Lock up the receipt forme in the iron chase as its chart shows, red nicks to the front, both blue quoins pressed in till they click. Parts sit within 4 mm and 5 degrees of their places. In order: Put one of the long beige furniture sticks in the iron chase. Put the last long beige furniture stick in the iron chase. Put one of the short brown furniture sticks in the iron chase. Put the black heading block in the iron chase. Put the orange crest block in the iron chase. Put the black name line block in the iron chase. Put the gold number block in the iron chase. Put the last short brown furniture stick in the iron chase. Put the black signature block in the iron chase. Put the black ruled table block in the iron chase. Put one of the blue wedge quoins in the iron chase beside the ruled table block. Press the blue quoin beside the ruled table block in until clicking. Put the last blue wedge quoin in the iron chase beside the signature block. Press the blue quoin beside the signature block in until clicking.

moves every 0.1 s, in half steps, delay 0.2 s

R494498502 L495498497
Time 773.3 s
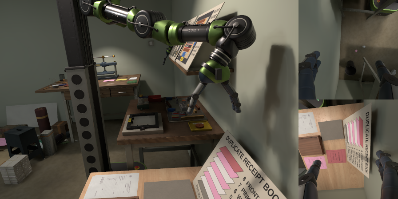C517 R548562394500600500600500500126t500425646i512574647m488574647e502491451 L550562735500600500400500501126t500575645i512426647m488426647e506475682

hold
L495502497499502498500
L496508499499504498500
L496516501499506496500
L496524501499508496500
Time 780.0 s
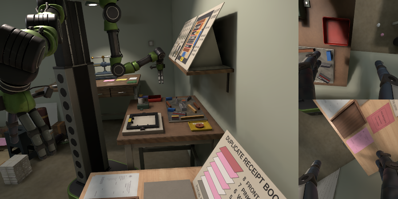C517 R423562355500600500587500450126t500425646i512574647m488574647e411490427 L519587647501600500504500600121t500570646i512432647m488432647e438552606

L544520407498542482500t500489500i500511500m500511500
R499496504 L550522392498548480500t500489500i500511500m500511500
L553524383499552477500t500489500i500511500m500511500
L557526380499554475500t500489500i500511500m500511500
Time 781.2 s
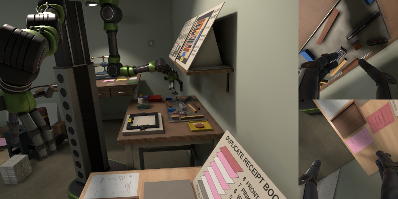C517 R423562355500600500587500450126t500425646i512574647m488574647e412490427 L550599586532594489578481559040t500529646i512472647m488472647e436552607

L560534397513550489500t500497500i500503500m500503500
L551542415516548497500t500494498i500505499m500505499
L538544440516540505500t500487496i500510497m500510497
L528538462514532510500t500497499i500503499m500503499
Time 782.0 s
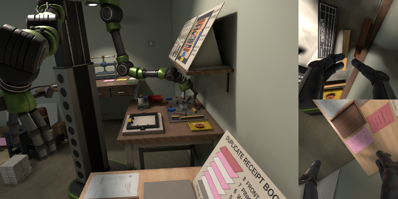C517 R423562355500600500587500450126t500425646i512574647m488574647e411491427 L565610562527596489596475516020t500519645i512482646m488482646e454551600

hold
hold
L502506499502500506500
L505514496504500513500
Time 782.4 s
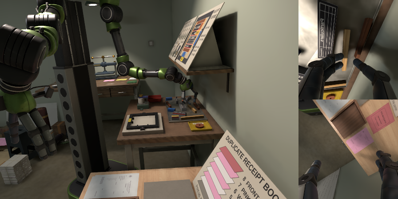C517 R423562355500600500587500450126t500425646i512574647m488574647e411491427 L565610562526596489596475516022t500520646i512481647m488481647e454550600

L506522492508500525500
L505530490508498531500
L506530492511498534500
L505530494510500532500
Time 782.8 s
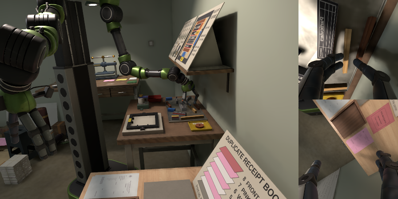C517 R423562355500600500587500450126t500425646i512574647m488574647e412491427 L565613560514599493598487515022t500520646i512481647m488481647e462549597

L504522499508500527500
L500516500506500519500
L499508503504500511500
hold
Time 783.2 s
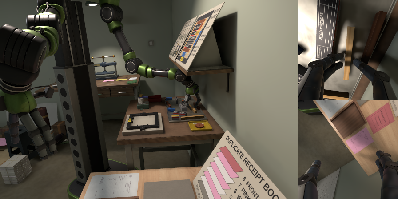C517 R423562355500600500587500450126t500425646i512574647m488574647e411491427 L566618559497600498599503515022t500520646i512481647m488481647e472545592

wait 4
L501498502
hold
hold
hold
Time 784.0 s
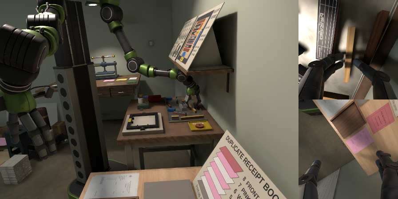C517 R423562355500600500587500450126t500425646i512574647m488574647e411491427 L566619559495600499599505515022t500520646i512481647m488481647e473544592

Lt500494500i500506500m500506500
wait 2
Lt500494500i500506500m500506500
Lt500498499i500502499m500502499
Lt500494497i500505498m500505498
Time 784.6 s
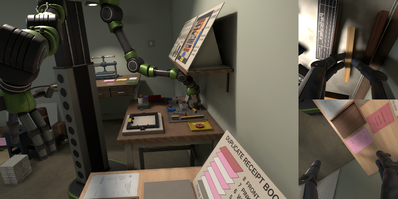C517 R423562355500600500587500450126t500425646i512574647m488574647e411491427 L566619559495600499599505515011t500515646i512486648m488486647e473544592

Lt500490495i500508496m500508496
Lt500487494i500510496m500510496
L498496501500500494500
L495488497502500480500
L490478495506498465500
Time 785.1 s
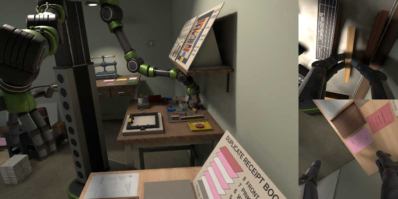C517 R423562355500600500587500450126t500425646i512574647m488574647e411491427 L566619559495600499599505515009t500514645i512487647m488487647e473544592

L484466490508494451500
L477452486506480446500
L466436484498458446500
L457430478486436454500
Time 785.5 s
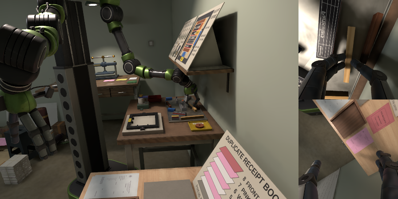C517 R423562355500600500587500450126t500425646i512574647m488574647e411491427 L565614558517599503597483518009t500514645i512487647m488487647e461549594

L451436471470422465500
L447452466457414476500
L445472465449414485500
L442486462443414491500
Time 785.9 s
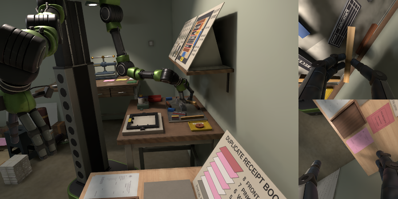C517 R423562355500600500587500450126t500425646i512574647m488574647e412491427 L557603553540591504576464554009t500514645i512487647m488487647e454550595

L441494460438416496500
L443498459435418501500
L443500459435418506500
L443498459435420508500
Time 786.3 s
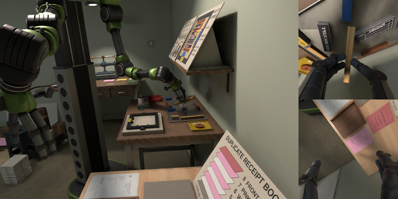C517 R423562355500600500587500450126t500425646i512574647m488574647e412491427 L548600546547588495534488593009t500514645i512487647m488487647e453550593

L443498459437420512500
L443498459436420516500
L441498458437418520500
L438498457439418525500
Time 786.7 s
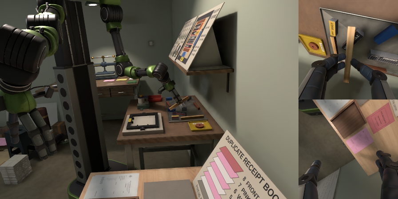C517 R423562355500600500587500450126t500425646i512574647m488574647e412491427 L538600538549585483486527595009t500514645i512487647m488487647e452550593

L434498458442418529500
L432496456448418535500
L431494454452416540500
L429494453459414542500
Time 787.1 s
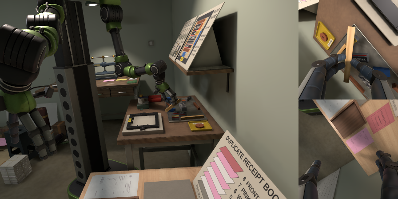C517 R423562355500600500587500450126t500425646i512574647m488574647e412491427 L527600530548584477440551561009t500514645i512487647m488487647e451550595

L429494453464414545500
L427492454469412548500
L427492454476412550500
L427490454482410550500
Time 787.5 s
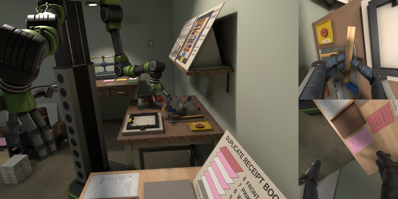C517 R423562355500600500587500450126t500425646i512574647m488574647e412491427 L515599521539590479409541508009t500514645i512487647m488487647e450551595

L429490453488408548500
L429490455492406547500t500489496i500510496m500510496
L429490455497406543500
L432494456502406539500
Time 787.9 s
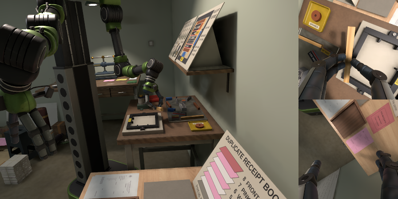C517 R423562355500600500587500450126t500425646i512574647m488574647e412491427 L502598513522597487413514453009t500514645i512487647m488487647e449551594

L432500456505406536500
L437512459509408529500
L446526462511414522500
L457538469511428515500
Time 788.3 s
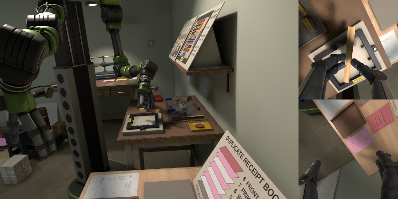C517 R423562355500600500587500450126t500425646i512574647m488574647e412491427 L490598505504600497452499412009t500514645i512487646m488487646e447551594

L470544478511442507500
L481538487507462502500
L490522495504480499500
L496508499500492500500
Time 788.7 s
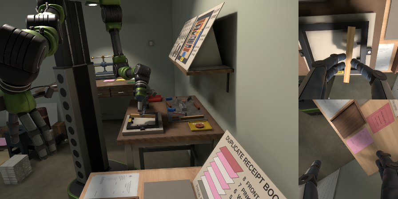C517 R423562355500600500587500450126t500425646i512574647m488574647e412491427 L482604500495600505494504400009t500514645i512487646m488487646e447550592

hold
hold
hold
L500510500
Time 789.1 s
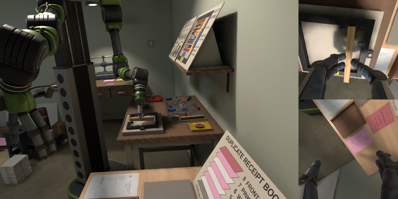C517 R423562355500600500587500450126t500425646i512574647m488574647e412491427 L482607499495600505500505400009t500514645i512487646m488487646e446550592

L502520499499502498500
L500520500
L500514500
L504506501
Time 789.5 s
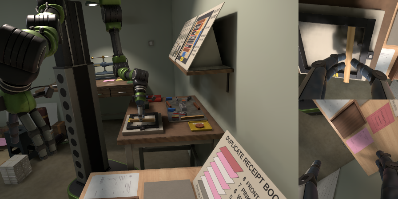C517 R423562355500600500587500450126t500425646i512574647m488574647e412491427 L482609499495600505499505400009t500514645i512487646m488487646e446550591

L507502502
L507500502499500498500
L503502503500500494500
L501504502500500492500
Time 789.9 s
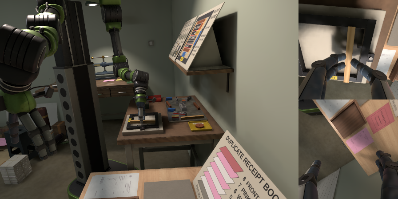C517 R423562355500600500587500450126t500425646i512574647m488574647e412491427 L483610498495600505499505400009t500514645i512487646m488487646e447550591

L499506503500500492500
L499510503
L499512504
L499514504
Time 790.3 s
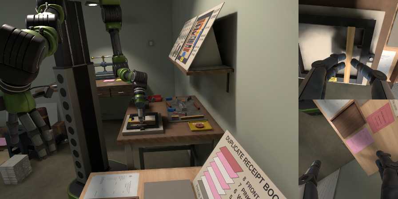C517 R423562355500600500587500450126t500425646i512574647m488574647e412491427 L482611498500600505499505400009t500514645i512487646m488487646e446551592

L501512504
L501508502
hold
hold
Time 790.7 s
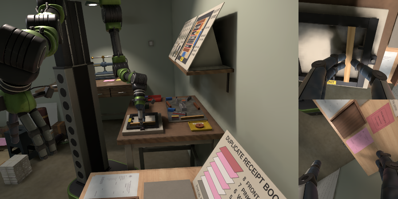C517 R423562355500600500587500450126t500425646i512574647m488574647e412491427 L482614498500600505499505400009t500514645i512487646m488487646e446551592

hold
Lt500495498i500505498m500505498
Lt500499500i500501500m500501500
L499498503t500502500i500499500m500498500
L501498504497500499500t500503500i500497500m500497500
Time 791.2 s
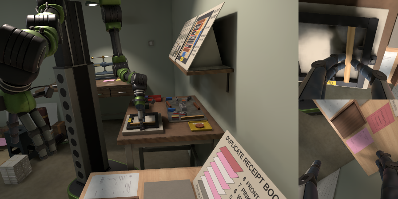C517 R423562355500600500587500450126t500425646i512574647m488574647e412491427 L482614498500600505499505400010t500515645i512487646m488487646e446551592

L502498506483498499500
L502496508467498502500
L504494511457500503500m500498500
L505494511456500501500t500501500i500499500
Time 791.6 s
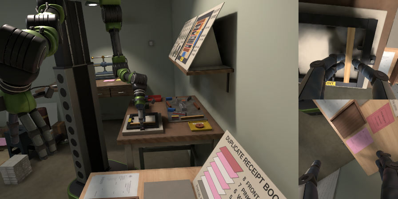C517 R423562355500600500587500450126t500425646i512574647m488574647e412491427 L483614498500600496499496400016t500517645i512484646m488484646e444551596

L505494511458500501500i500499500
L506496506462498499500
L503498497475500500500
L502498485
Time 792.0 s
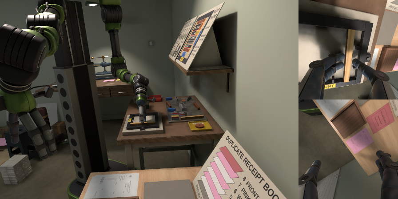C517 R423562355500600500587500450126t500425646i512574647m488574647e412491427 L484613499499596471499471404018t500518645i512483646m488483647e440552606

L500498481
L499498484
hold
hold
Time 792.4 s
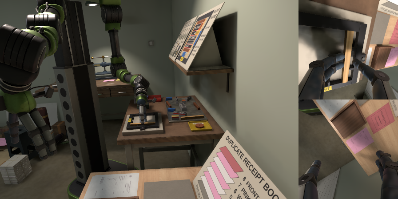C517 R423562355500600500587500450126t500425646i512574647m488574647e412491427 L484612496499594466499466406018t500518645i512483647m488483647e440552605

L500494506504500499500
L499488509508500500500
L498472507519500500500
L499458504527500500500
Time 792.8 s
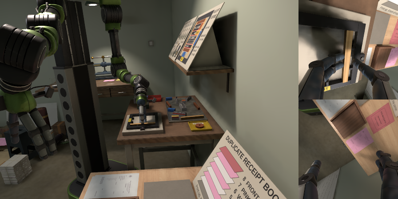C517 R423562355500600500587500450126t500425646i512574647m488574647e412491427 L484612496499595468499468405018t500518645i512482647m488482647e440552605

L501464504523498499500
L501480504
hold
hold
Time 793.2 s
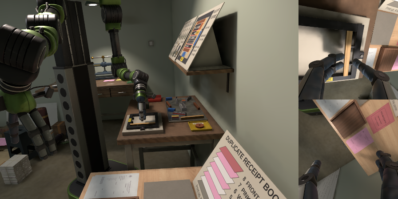C517 R423562355500600500587500450126t500425646i512574647m488574647e412491427 L484606497500598480500480402018t500518645i512483647m488482647e442552601

hold
L511484507t500504500i500496500m500496500
L524468511498496501500
L553466521494496500500
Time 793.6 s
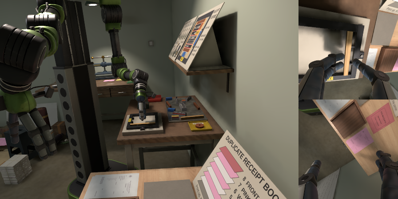C517 R423562355500600500587500450126t500425646i512574647m488574647e412491427 L484606497500598481500481402019t500519645i512482647m488482647e442552601

L577474532489494499500
L602488544486496496500
L614498548484496497500
L621506550484496495500
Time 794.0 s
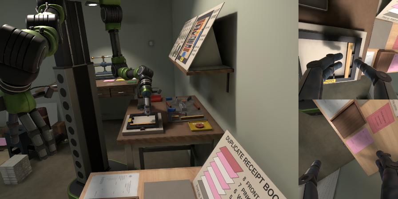C517 R423562355500600500587500450126t500425646i512574647m488574647e412491427 L497601502501597475503475403026t500522645i512479647m488478647e443552601

L622512550484496495500
L622516550483498493500
L622518550481498493500
L622520550484498495500
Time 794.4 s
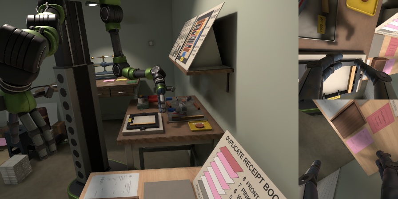C517 R423562355500600500587500450126t500425646i512574647m488574647e412491427 L519603510504594466504465406026t500522645i512479647m488478647e448551600

L622518550486498496500
L622514548494498500500
L619512545501500502500
L603516535514500506500
